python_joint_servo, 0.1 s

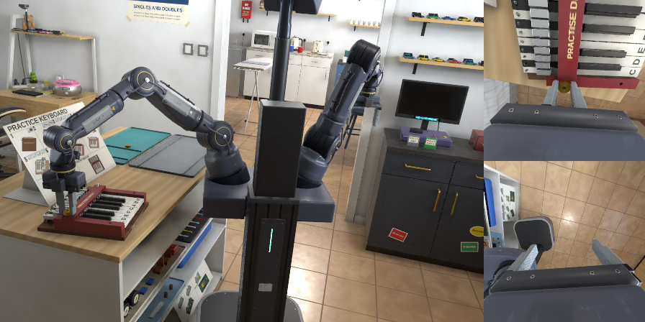R joints 32 -9 2 104 -18 75 -27, 285 -426 1108, 0 0 -100, 0 -100 0, 110. L joints 122 37 -14 64 23 66 -150, -269 634 929, 0 -2 -100, -19 -98 2, 23. Torso joints 536. Base. Camera -1402 216 1544, 93 -8 -35, -5 -100 8
right.servo_j([0.556, -0.154, 0.035, 1.813, -0.306, 1.317, -0.469])
right.gripper.move(0.110)
left.servo_j([2.134, 0.651, -0.250, 1.124, 0.404, 1.158, -2.625])
left.gripper.move(0.023)
torso.move(0.536)
base.move(0.000, 0.000, 0.000)

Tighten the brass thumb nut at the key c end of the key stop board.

left.servo_j([2.137, 0.654, -0.249, 1.120, 0.404, 1.159, -2.627])
left.gripper.move(0.038)
